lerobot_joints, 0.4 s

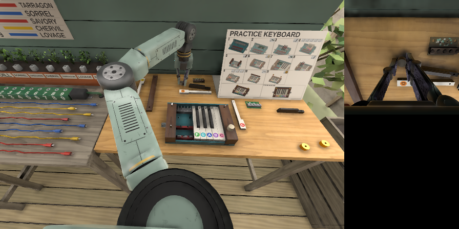R joints -34 98 88 72 83 94 -39, 843 -26 23, 0 0 -100, 0 -100 0, 20. Torso joints 573. Base. Camera 231 3 496, 62 2 -78, 4 -100 0
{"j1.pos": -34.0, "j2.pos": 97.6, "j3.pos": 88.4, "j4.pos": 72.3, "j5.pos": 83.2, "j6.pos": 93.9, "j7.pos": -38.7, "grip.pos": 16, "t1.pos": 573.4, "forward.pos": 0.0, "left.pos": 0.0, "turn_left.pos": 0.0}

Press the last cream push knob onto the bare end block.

{"j1.pos": -37.6, "j2.pos": 101.4, "j3.pos": 85.1, "j4.pos": 77.9, "j5.pos": 79.8, "j6.pos": 97.1, "j7.pos": -41.3, "grip.pos": 0, "t1.pos": 573.4, "forward.pos": 0.0, "left.pos": -0.2, "turn_left.pos": 0.0}
